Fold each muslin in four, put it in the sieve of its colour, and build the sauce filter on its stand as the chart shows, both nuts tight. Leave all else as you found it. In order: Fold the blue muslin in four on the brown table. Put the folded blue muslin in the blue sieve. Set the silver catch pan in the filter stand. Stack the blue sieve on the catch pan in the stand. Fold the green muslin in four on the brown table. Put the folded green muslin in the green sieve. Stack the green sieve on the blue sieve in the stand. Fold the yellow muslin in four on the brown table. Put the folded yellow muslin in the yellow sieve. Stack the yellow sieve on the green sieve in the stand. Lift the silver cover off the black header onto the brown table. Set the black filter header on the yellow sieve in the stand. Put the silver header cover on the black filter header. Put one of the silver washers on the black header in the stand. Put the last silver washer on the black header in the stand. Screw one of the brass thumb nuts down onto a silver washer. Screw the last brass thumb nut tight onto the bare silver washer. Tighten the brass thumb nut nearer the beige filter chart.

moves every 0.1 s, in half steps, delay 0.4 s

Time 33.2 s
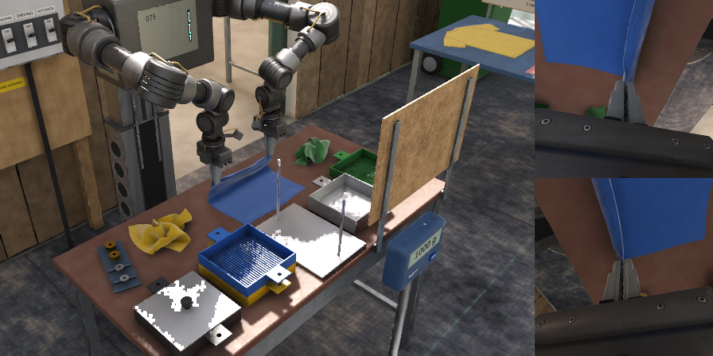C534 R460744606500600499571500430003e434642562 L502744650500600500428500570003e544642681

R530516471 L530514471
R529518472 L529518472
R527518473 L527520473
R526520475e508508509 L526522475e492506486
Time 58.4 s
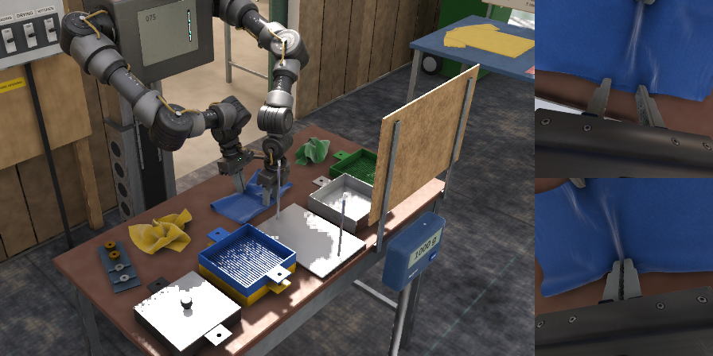C534 R479762621521597486443500418003e434681580 L502760605490599508559500581038e516653649

hold
L497502503
L496506504
L494508506
L493506504
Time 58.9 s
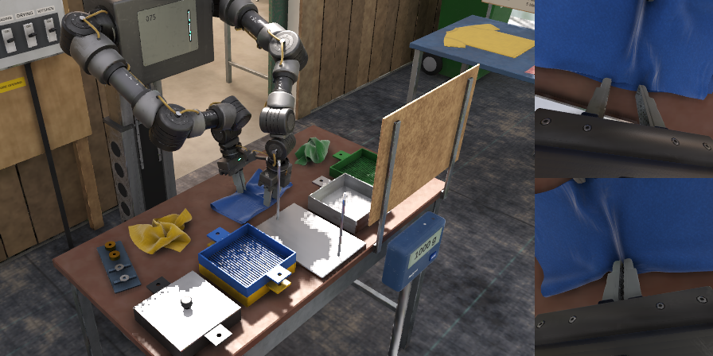C534 R479762621521597486443500418003e434681580 L502760604488599508559500581038e515654648

L494504503500500497500
hold
hold
hold
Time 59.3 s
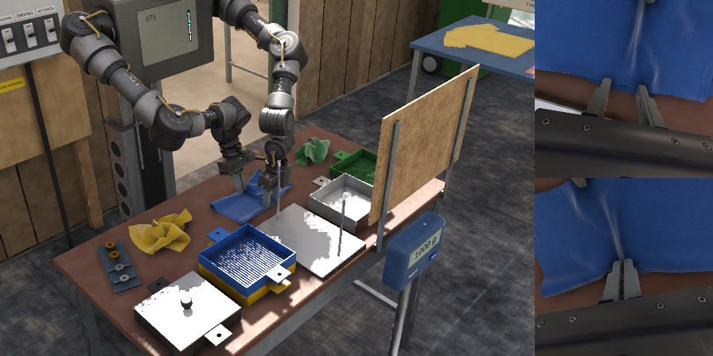C534 R479762621521597486443500418003e434681580 L502761605488599508559500581038e515654649

hold
L500502500
L500504500
L499506501
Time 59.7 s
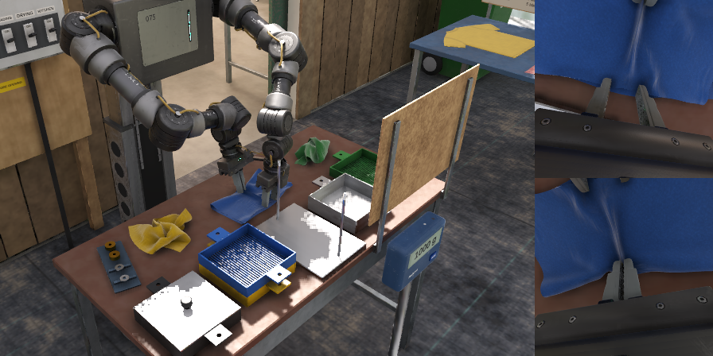C534 R479762621521597486443500418003e434681580 L501761605490599508559499581038e515655649

L499506501
L499508501
L499508501500500500494
hold
hold
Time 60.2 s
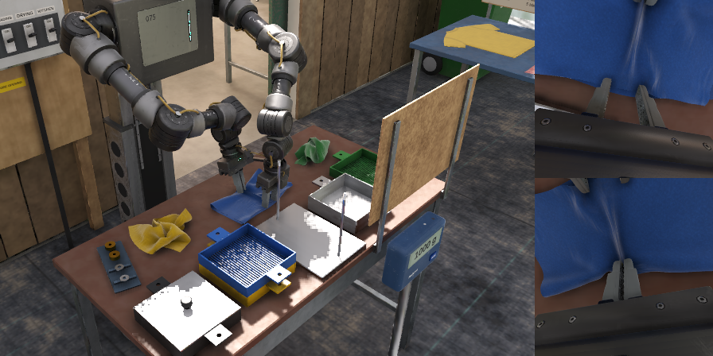C534 R479762621521597486443500418003e434681580 L501762605490599508559499581038e514655649

L500506503501500501500
L500506503501500501494
hold
L499506501500500500493
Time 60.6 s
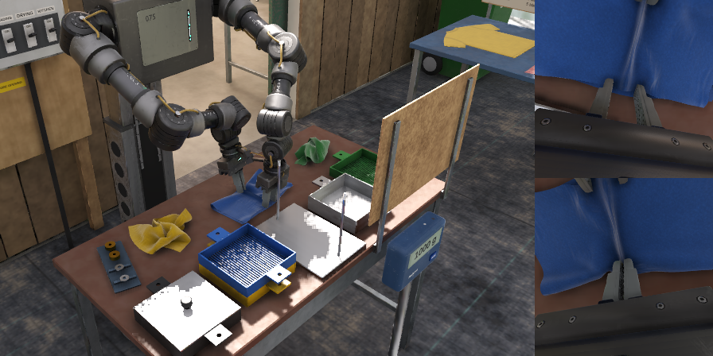C534 R479762621521597485443500418003e434681580 L501762605490599508559500581032e514655649

hold
hold
hold
L500506503500500500493
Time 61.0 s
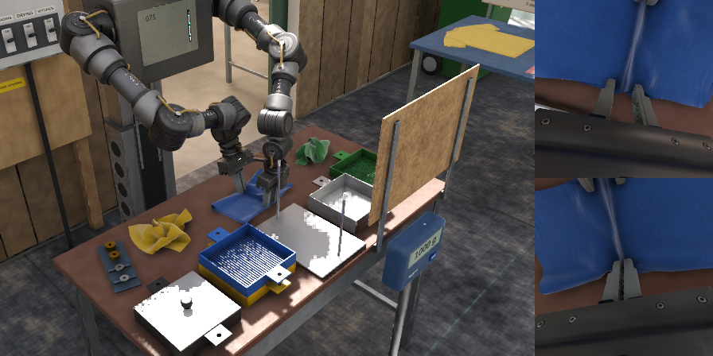C534 R479762621521597485443500418003e434682580 L501762605489599508559500581020e514655649

R500500500
L501506501501500501494
L501506501501500501494
L500508500500500500495
hold
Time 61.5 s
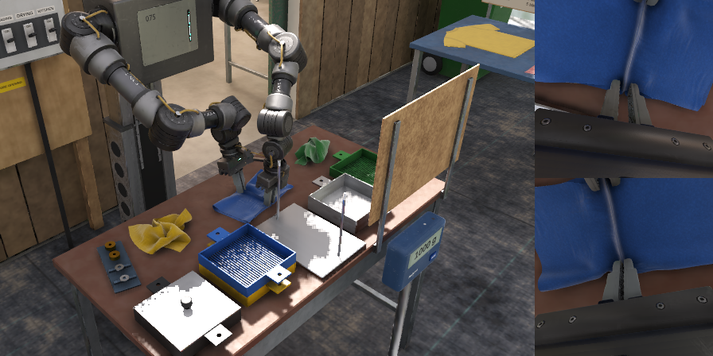C534 R479762621521597485443500418003e434681580 L501762605489599508559500581013e515655649

L499506501
hold
hold
hold
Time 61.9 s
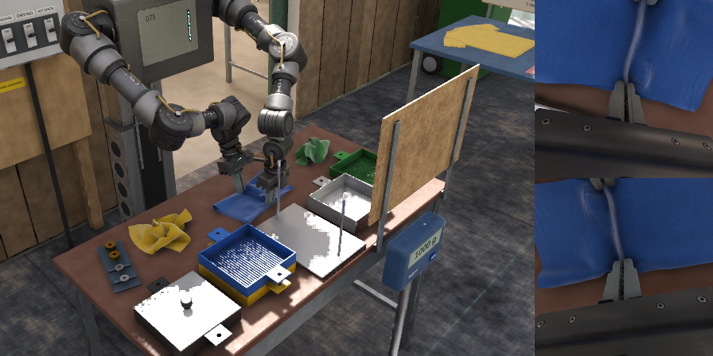C534 R479762621521597485443500418003e434681580 L501762605489599508559500581002e515656649

R500496500500498500500 L501502501501496501500
R500492500501494501500e506482492 L501496501503494503500
R500484497503492503500e509472486 L503486503503490503500
R499478496503490503495e510466485 L503478503503488503500
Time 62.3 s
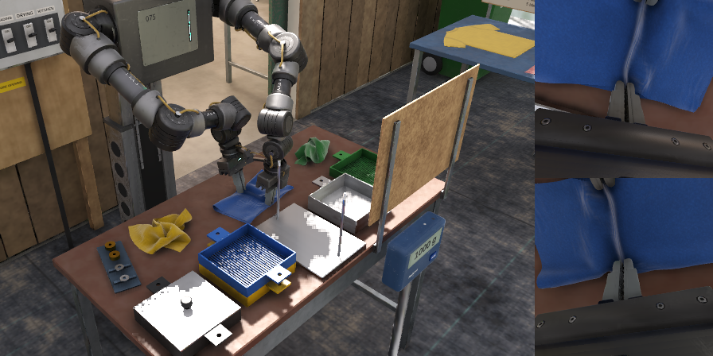C534 R479762621521597485443500418003e434681580 L501762605489599508559500581002e515655649

R497472497503488506500e509466483 L504472504503486503500
R496470496503488506500e509462483 L504468504503486503500
R497470494503488506500e512456483 L503468506501486504500
R497470491501488504500e513446482 L503468506503486506500
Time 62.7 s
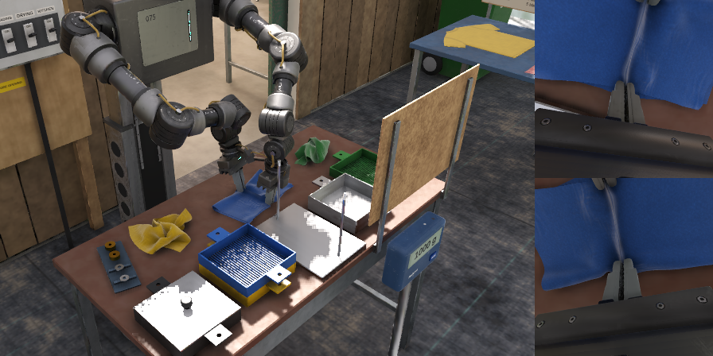C534 R479760620521597487446500416003e435679579 L501761606488599508556500583002e515655649

R497466491503484503500e512440480 L503466506503484503500
R496464490501480501500e510436479 L504462504501480501500
R494460489501478501500e506438477 L501460504501476501500
R495458486500476500500e500444477 L501458507501476501500
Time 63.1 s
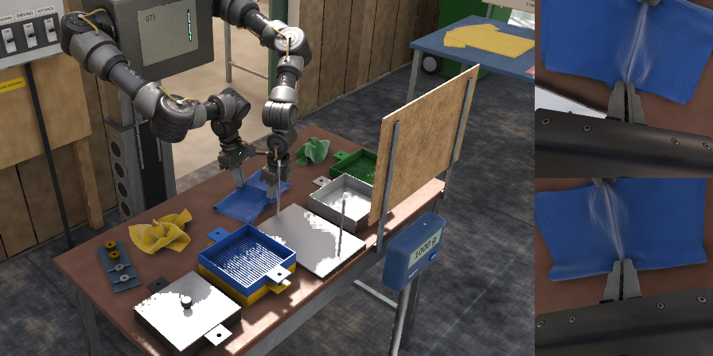C534 R478755620518598490452500412002e437671576 L502755606485598508548500588002e519652651

R495456486500476500500 L501456507500476500500
R493456484500476500500 L500456508500476500500
R493456484500478500500 L499456507500476500500
R493458482500476500500 L499458507500476500500
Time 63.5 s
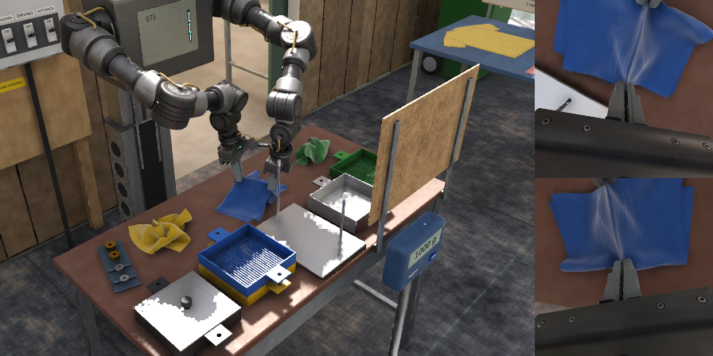C534 R478748618518598493464500407002e439659572 L503748607482598508536499593002e523648654

R493462484499474501500e490452479 L499464507500476500500
R495464483497474500500e495438483 L497464506497474500500
R495466483496474501500 L496466507496472501500
R495468483496472501500 L494468508496472501500
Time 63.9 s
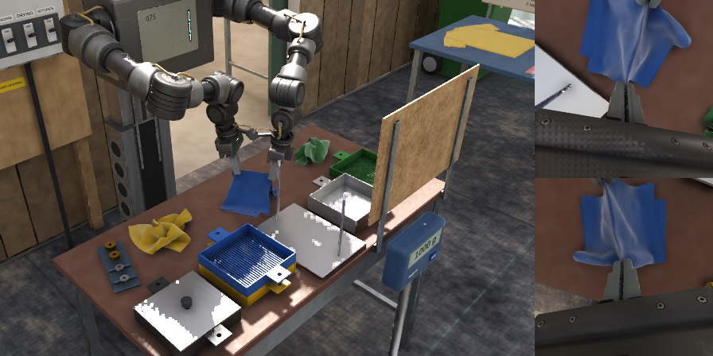C534 R476739615519598496479500402002e437651567 L503739609481598504520500598002e528643659

R495470483494470500500 L493470510494472500500
R493472482496470499500 L490470510496470499500
R495472480496470499500 L489472511494470500500
R496474482494472500500 L489474511494470500500
